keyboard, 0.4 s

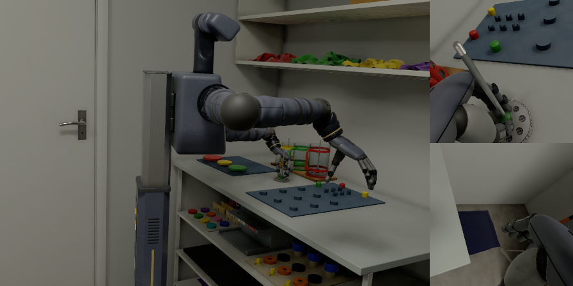R 399 324 1235, 0 100 0, 96 0 -29, 96, tips 15 -12 123, 21 106 124, 4 106 125, -13 107 122, -28 104 102. L 354 537 2109, -12 94 -31, -92 1 39, 8, tips 16 -35 124, 24 -58 125, 6 -59 125, -10 -43 56, -22 -42 51. Base. Camera 565, 1 19 98, 100 -5 0

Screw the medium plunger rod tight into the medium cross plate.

L> r2 e8 x8
